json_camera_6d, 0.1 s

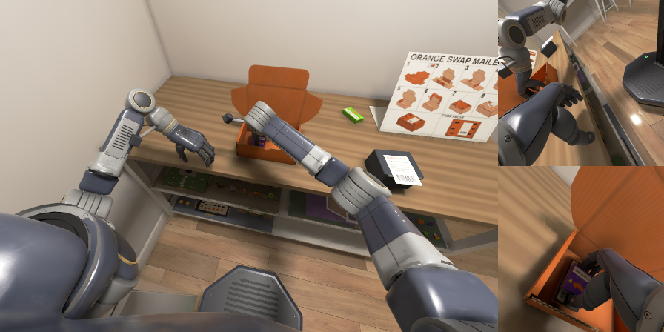R 38 -101 711, 1 58 81, 19 -80 57, 53, tips 15 10 124, 21 78 125, 4 77 125, -12 77 121, -27 73 110. L -182 -16 620, 3 61 79, -98 -15 15, 70, tips 15 -4 124, 21 -89 125, 3 -90 126, -13 -90 122, -27 -90 109. Base. Head 12 53. Camera 539, 0 -60 -80
{"right": {"position": [0.038, -0.101, 0.711], "rotation": [-0.981, -0.155, 0.117, 0.194, -0.800, 0.567], "gripper": 0.053, "thumb": [0.015, 0.010, 0.124], "index": [0.021, 0.078, 0.125], "middle": [0.004, 0.077, 0.125], "ring": [-0.012, 0.077, 0.121], "little": [-0.027, 0.073, 0.110]}, "left": {"position": [-0.182, -0.016, 0.620], "rotation": [-0.208, 0.781, -0.589, -0.978, -0.148, 0.149], "gripper": 0.070, "thumb": [0.015, -0.004, 0.124], "index": [0.021, -0.089, 0.125], "middle": [0.003, -0.090, 0.126], "ring": [-0.013, -0.090, 0.122], "little": [-0.027, -0.090, 0.109]}, "base": [0.000, 0.000, 0.000], "head": [0.202, 0.921]}

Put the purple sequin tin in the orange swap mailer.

{"right": {"position": [0.039, -0.100, 0.712], "rotation": [-0.981, -0.155, 0.119, 0.195, -0.799, 0.568], "gripper": 0.038, "thumb": [0.015, 0.025, 0.123], "index": [0.021, 0.070, 0.124], "middle": [0.005, 0.070, 0.124], "ring": [-0.013, 0.075, 0.121], "little": [-0.027, 0.073, 0.110]}, "left": {"position": [-0.182, -0.016, 0.620], "rotation": [-0.208, 0.780, -0.590, -0.978, -0.149, 0.148], "gripper": 0.071, "thumb": [0.015, -0.004, 0.124], "index": [0.021, -0.089, 0.125], "middle": [0.004, -0.090, 0.126], "ring": [-0.012, -0.090, 0.122], "little": [-0.027, -0.091, 0.108]}, "base": [0.000, 0.000, 0.000], "head": [0.203, 0.921]}
